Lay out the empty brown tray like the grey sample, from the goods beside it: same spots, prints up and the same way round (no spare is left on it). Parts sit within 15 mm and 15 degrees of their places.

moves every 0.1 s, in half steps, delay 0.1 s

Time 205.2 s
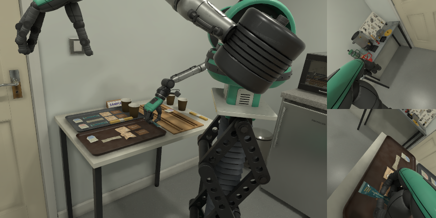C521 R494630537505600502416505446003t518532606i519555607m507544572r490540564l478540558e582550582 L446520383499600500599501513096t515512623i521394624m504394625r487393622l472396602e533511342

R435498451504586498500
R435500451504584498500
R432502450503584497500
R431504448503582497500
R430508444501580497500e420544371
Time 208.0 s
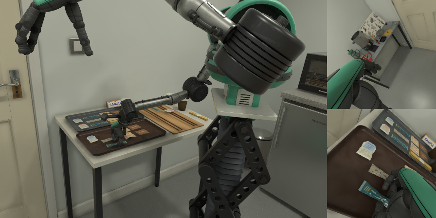C521 R456645506506599491447510584016t517525606i517569608m507544574r491540566l479539559e543578525 L446520383499600500599501513096t515512623i521394624m504394625r487393622l472396602e533511342

R500492500
R501482502
R503470501
R509456518e510502530
R523444545e524504553
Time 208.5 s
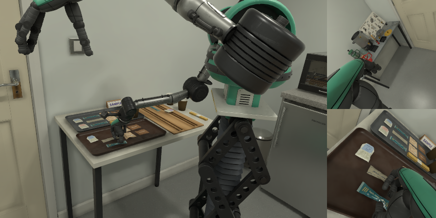C521 R456641506506599491447510584016t517525606i517569607m507544574r491540566l479539559e543578525 L446520382499600500599501513096t515512623i521394624m504394625r487393622l472396602e533511342

R539448579e545506573
R550462603500498500500e563504580
R556478617e571496585
R558488621500496500500e576488586
R558494621502496499500e574480582
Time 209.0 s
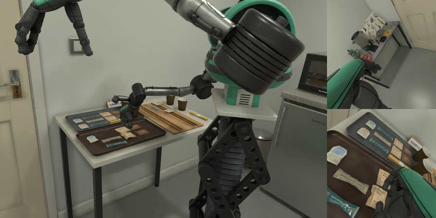C521 R464631523505600492447510584016t517525606i517569607m507544574r491540566l479539559e555578543 L446520382499600500599501513096t515512623i521394624m504394625r487393622l472396602e533511342

R558498621e575472579
R558498621503498501500
R560500622501496502500
R560502622
R558500621502496499500
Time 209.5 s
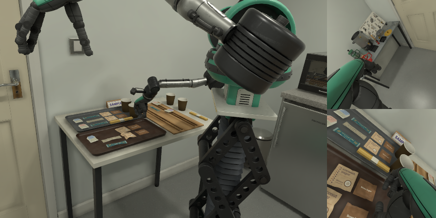C521 R480629556504600493444508582016t517525606i517569607m507544574r491540566l479539559e574571562 L446520382499600500599501513096t515512623i521394624m504394625r487393622l472396602e533511342

R558500621
R558500621503498501500e556434553
R560502620503498501500e552430548
R560502622503498501500
R558502617
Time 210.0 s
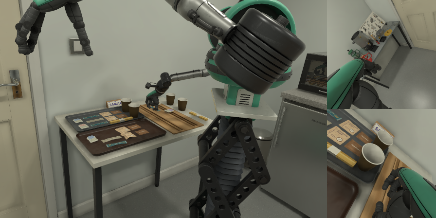C521 R494629587504600494441507581016t517525606i517569607m507544574r491540566l479539559e589555576 L446520383499600500599501513096t515512623i521394624m504394625r487393622l472396602e533511342

R553504608503498501500
R541508585
R529512560
R515510533
R506504515
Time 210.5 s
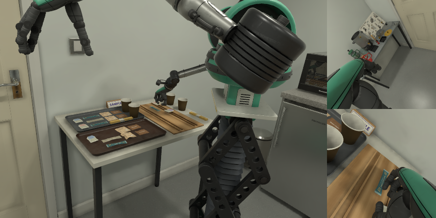C521 R506631611503600495440506580016t517525606i517569607m507544574r491540566l479539559e596545581 L446520383499600500599501513096t515512623i521394624m504394625r487393622l472396602e533511342

hold
R502500499
hold
R497502497
R485510489
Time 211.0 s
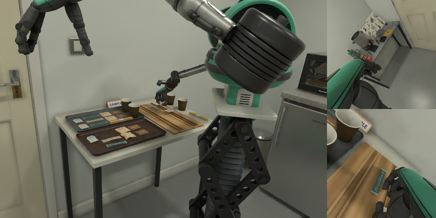C521 R506631613503600496440505580016t517525606i517569607m507544574r491540566l479539559e596545581 L446520383499600500599501513096t515512623i521394624m504394625r487393622l472396602e533511342

R474524483
R476546484501498502500
R483560490
R493556494e479532485
R497538497500500500500
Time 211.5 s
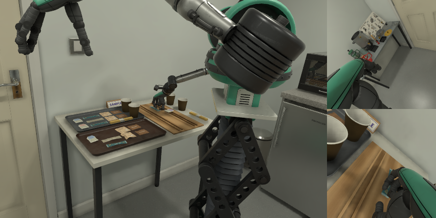C521 R502640610503600496439505579016t517525606i517569607m507544574r491540566l479539559e591552578 L446520383499600500599501513096t515512623i521394624m504394625r487393622l472396602e533511342

R500518500
hold
hold
hold
Ri499501502
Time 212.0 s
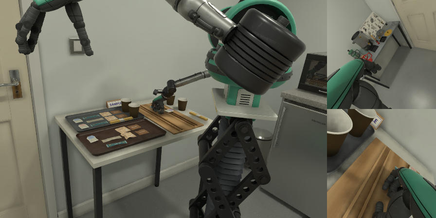C521 R502644610503600496439505579016t517525606i517568607m507544574r491540566l479539559e589555577 L446520382499600500599501513096t515512623i521394624m504394625r487393622l472396602e533511342

R502502499
R504498498
R509498505
R516500513
R520502518i500501501
R522502517
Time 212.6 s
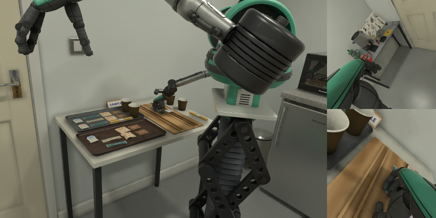C521 R503644611503600496439505579016t517525606i517568608m507544574r491540566l479539559e590554577 L446520382499600500599501513096t515512623i521394624m504394625r487393622l472396602e533511342

R522500517
R519500516
R513502510
R504500505
R499496498
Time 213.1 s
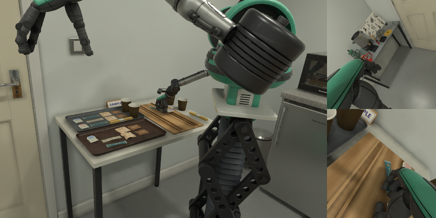C521 R507644615503600496439505579016t517525606i517568608m507544574r491540566l479539559e592551578 L446520382499600500599501513096t515512623i521394624m504394625r487393622l472396602e533511342

R496488495
R494478496i499501500
R497468499500504500500i500500499
R499464503500520500500i500499499
R497462503503540501500
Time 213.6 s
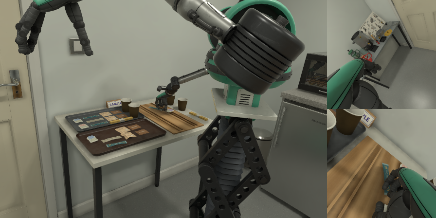C521 R507640614503600496440505580017t517525606i517569608m507544574r491540566l479539559e593549579 L446520383499600500599501513096t515512623i521394624m504394625r487393622l472396602e533511342

R494464507503560501500e489534479
R489464511504572500500e469544478
R486470519504578500500e448548478
R483476522504578498500e433548478
R480482525504570498500e425538481
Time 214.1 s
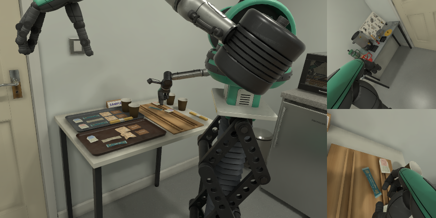C521 R505631617500600498494502600016t517525606i517568608m507544574r491540566l479539559e589557575 L446520382499600500599501513096t515512623i521394624m504394625r487393622l472396602e533511342

R479490524504558498500
R485496521504542498500
R489498515504526498500
R495498509504512498500
hold
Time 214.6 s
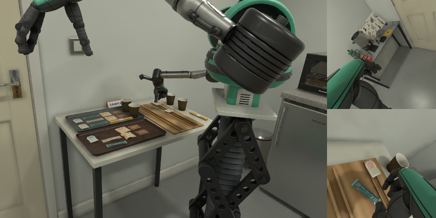C521 R501629622500600501533499594016t517525606i517568608m507544574r491540566l479539559e573564571 L446520383499600500599501513096t515512623i521394624m504394625r487393622l472396602e533511342

R500500500
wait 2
R494506511t500499500i500502500
R489518520
R487540520t500499500i500501500
R491560515
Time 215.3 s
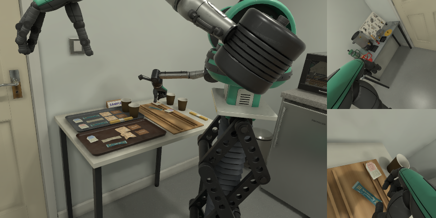C521 R500630624500600501533499594018t517525606i517570608m507544574r491540566l479539559e570564571 L446520382499600500599501513096t515512623i521394624m504394625r487393622l472396602e533511342

R495560509
R499548503
R500534500
R500526500
R500516500
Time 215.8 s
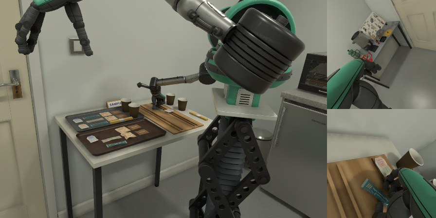C521 R499643626500600501533499594018t517524606i517570608m507544574r491540566l479539559e563567567 L446520383499600500599501513096t515512623i521394624m504394625r487393622l472396602e533511342

hold
hold
hold
R502504499
R502500499
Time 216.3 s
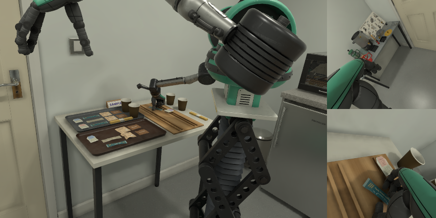C521 R499644626500600503533497594018t517524606i517570607m507544574r491540566l479539559e563567567 L446520382499600500599501513096t515512623i521394624m504394625r487393622l472396602e533511342

R502500499
R502500499
hold
hold
Rt501506500i501494500
Rt501511500i501489500
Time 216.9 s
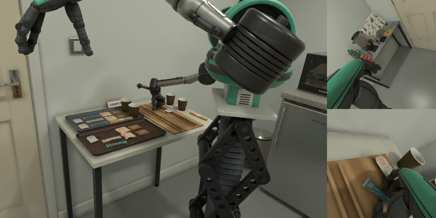C521 R499644626500600502533498594018t517524606i517570608m507544574r491540566l479539559e563567567 L446520382499600500599501513096t515512623i521394624m504394625r487393622l472396602e533511342

Rt500502499i500498499m500500499r500500499
Rt500500499i500500499m500500497r500501498l500500498
Rt500499499i500501499
Ri500499500m500500497r499500498l500500498
Rr499500498
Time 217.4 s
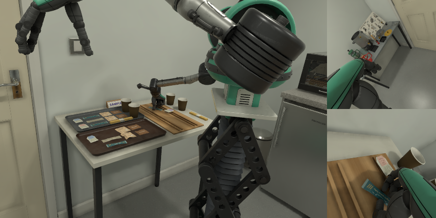C521 R499644626500600501533499594010t517530606i518565607m507544572r491541564l479540558e563567567 L446520383499600500599501513096t515512623i521394624m504394625r487393622l472396602e533511342

Rt500503501i500496501m500500503r500500502l500499502
Rt500504501r500500503
Ri500496501
Rt500501499i500499499
Ri500499499m500500498r500500498l500501498
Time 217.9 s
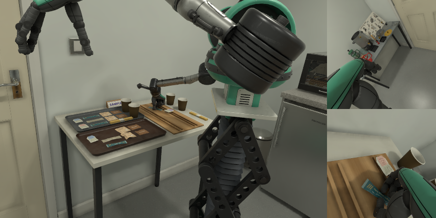C521 R499644626500600501533499594004t517534607i518560608m507544574r490540566l479539559e563567567 L446520383499600500599501513096t515512623i521394624m504394625r487393622l472396602e533511342

Rt500500499i500499499m500500497r500500497
Rm500500497
Rt500501500i500499500m500500498r500501498l501500498
Ri500499500
Rm500500499
Rt500501500i500499500
R500498500
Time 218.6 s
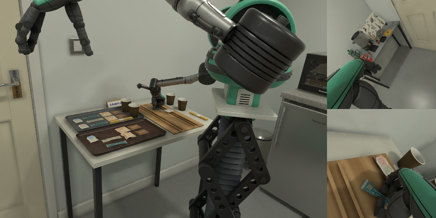C521 R499644626500600501533499594003t517534606i518559607m507544570r490541562l479539556e563567567 L446520383499600500599501513096t515512623i521394624m504394625r487393622l472396602e533511342

R500496500t500501500i500499500
R500494500
R500492500t500501500
R500486500i500499500
R500482500t500501500
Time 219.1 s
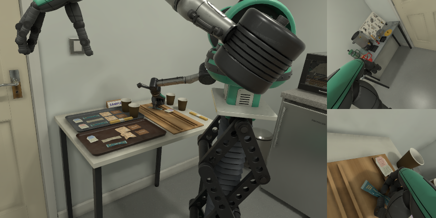C521 R499643626500600501533499594002t518535606i518558607m507544570r490541562l479539556e564567567 L446520383499600500599501513096t515512623i521394624m504394625r487393622l472396602e533511342

R500476500
R501470502
R501466502l500500501
R502468499m500500501r500500501e512490514
R500478500
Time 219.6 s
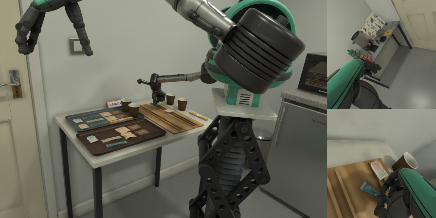C521 R499636626500600501533499594000t518535606i518558608m507544570r490541562l479539556e566566569 L446520383499600500599501513096t515512623i521394624m504394625r487393622l472396602e533511342

Rt500499500i500501500m499499504r500499503l500500502
Rr500499503
Ri500501500m500500502r500500502l500500502
Rm500501501r500500501
R501504497t500495500i499506500
R501512493500496500500t500491501i499509500
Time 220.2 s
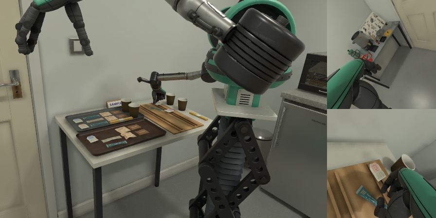C521 R499634626500600501533499594002t517535606i518559608m506543573r490540566l479539559e567565570 L446520383499600500599501513096t515512623i521394624m504394625r487393622l472396602e533511342

R501518493500494500500
R500520496500492500500
R501522497500490500500t500499500
R502524499500490500500
R502524499500492500500
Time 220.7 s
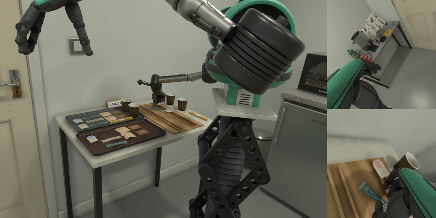C521 R499638625500600501528499596015t518526607i517568608m506544574r490540566l479539559e568565569 L446520383499600500599501513096t515512623i521394624m504394625r487393622l472396602e533511342

R500522500
R498520501
R498520501
R500516500
hold
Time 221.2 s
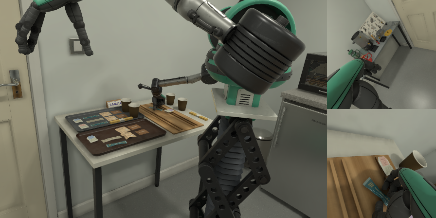C521 R499644625500600501525499597015t517526607i517568608m506544574r490540566l479539559e567566568 L446520383499600500599501513096t515512623i521394624m504394625r487393622l472396602e533511342

hold
Rt500499500
hold
Ri499500501
R502502499
R502500499i499501501
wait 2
Rt500505500i500495500
hold
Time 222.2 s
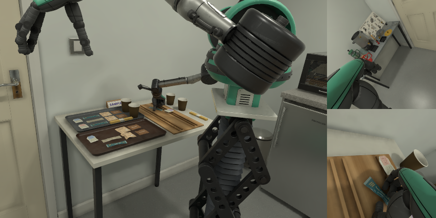C521 R499644625500600501525499597015t517525606i517568607m506544574r490540566l479539559e566567568 L446520382499600500599501513096t515512623i521394624m504394625r487393622l472396602e533511342

R500500500
Rt500502500i500495500
hold
Rt500502500i500496500
Rt500503500
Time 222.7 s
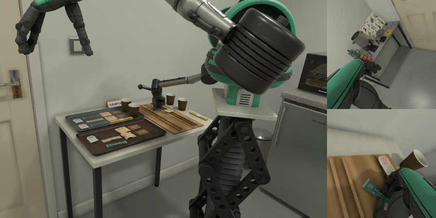C521 R499644625500600501525499597007t517531606i518561608m506544574r490540566l479539559e566567568 L446520383499600500599501513096t515512623i521394624m504394625r487393622l472396602e533511342

Rt500503500
Rt501500500
Rt500500499i500498499m500500499r500500499l500500499
Rt500500499m500500497r500500497l500500498
hold
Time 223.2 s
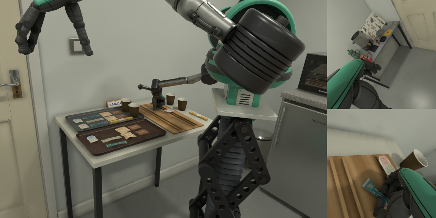C521 R499644625500600501525499597004t518533606i518559607m506544573r490540565l478539559e566567568 L446520383499600500599501513096t515512623i521394624m504394625r487393622l472396602e533511342

Rm500500497l501500498
Ri500499500r500501498
hold
Rt500501500i500499500
hold
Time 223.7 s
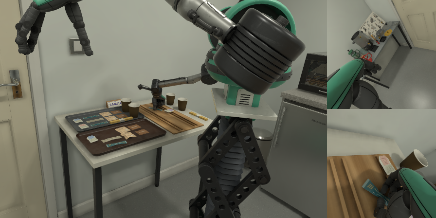C521 R499644625500600501525499597003t517533606i519557607m506544570r490541562l479539556e566567568 L446520383499600500599501513096t515512623i521394624m504394625r487393622l472396602e533511342

Ri500499500
R500498500
R500496500t500501500i500499500
R500492500
R500488500i500499500
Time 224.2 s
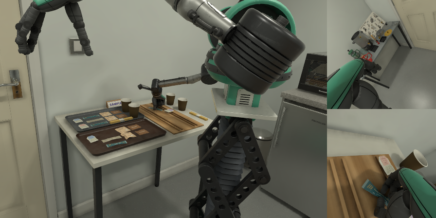C521 R499644625500600501525499597001t517534606i519557607m506543570r490541562l479539556e567566568 L446520383499600500599501513096t515512623i521394624m504394625r487393622l472396602e533511342

R500484500
R502480499
R502474499m500500501r500500501
R500468500l500500501
R498464501
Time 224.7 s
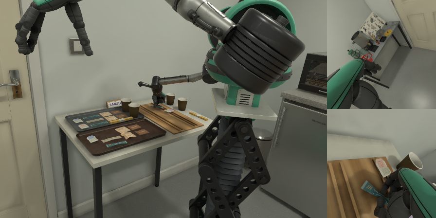C521 R499640625500600501525499597000t517535606i519556607m506543570r490541562l479539556e569566569 L446520383499600500599501513096t515512623i521394624m504394625r487393622l472396602e533511342

R500472500m500500501r500500501
R500486500m500500502l500500501
hold
Rr500499501
hold
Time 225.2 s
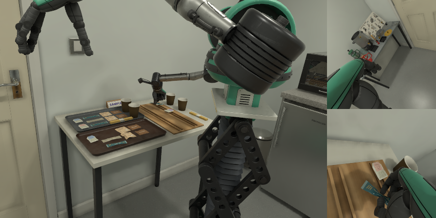C521 R499635625500600501525499597000t518535606i519556607m506543572r490541564l479539558e570565570 L446520383499600500599501513096t515512623i521394624m504394625r487393622l472396602e533511342

hold
hold
hold
hold
hold
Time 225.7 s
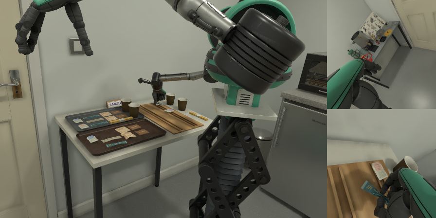C521 R499635625500600501525499597000t518535606i519556607m506543572r491540564l479539558e570565570 L446520383499600500599501513096t515512623i521394624m504394625r487393622l472396602e533511342

hold
R500490483500498500500
R496482463498494501500
R493480429498490501500e527502498
R488486401497484499500e527506493
R483492378496478500500e526512485
R476496367496472500500e518516480
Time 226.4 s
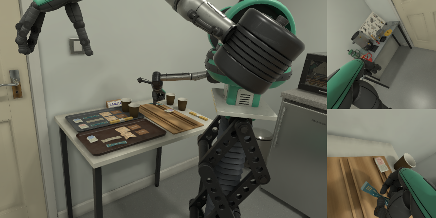C521 R497631613500600501518499598000t518535606i519556607m506543572r491540564l479539558e575565570 L446520383499600500599501513096t515512623i521394624m504394625r487393622l472396602e533511342

R470498363496468500500e508516477
R461500362496466500500e495518478
R450500367496464500500e479520476
R441500371496460500500e468520474
R429498378494458500500e454520471
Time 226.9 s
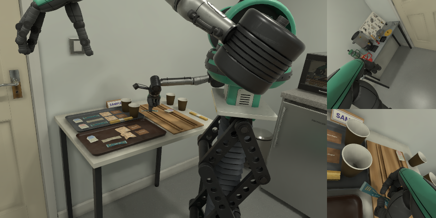C521 R489631579501600498491502600000t518535606i519556607m506543572r491540564l479539558e576570564 L446520383499600500599501513096t515512623i521394624m504394625r487393622l472396602e533511342

R421498385496460500500e442518468
R411500393496460500500
R401500400496462500500
R393504407496464500500
R389508411496466500500
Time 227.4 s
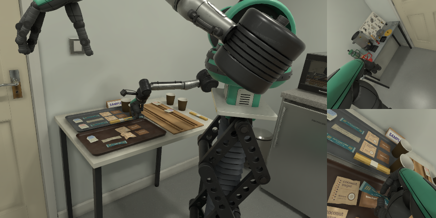C521 R471631553503600495460506591000t518535606i519556607m506543572r491540564l479539558e560574555 L446520383499600500599501513096t515512623i521394624m504394625r487393622l472396602e533511342

R387516418497470499500
R390524426498474501500
R410538444498480501500
R439550462498486501500
R469550482
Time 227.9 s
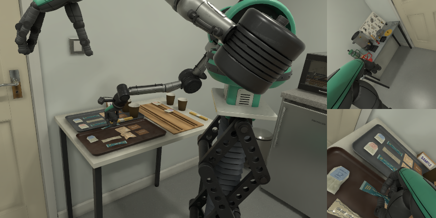C521 R442636530506600494436509577000t518535606i519556607m506543572r491540564l479539558e536571539 L446520382499600500599501513096t515512623i521394624m504394625r487393622l472396602e533511342

R490540496
R501524502
hold
hold
hold
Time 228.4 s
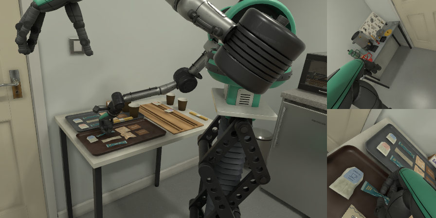C521 R438645528506600494434509575000t518535606i519556607m506543572r491540564l479539558e531570534 L446520383499600500599501513096t515512623i521394624m504394625r487393622l472396602e533511342

hold
Rt500499500i500501500m500500501l500500501
Rt500496501i499505501r500500501
Rt500492501i499510500m500500502l500500501
Rt500491501i499511500r500500502
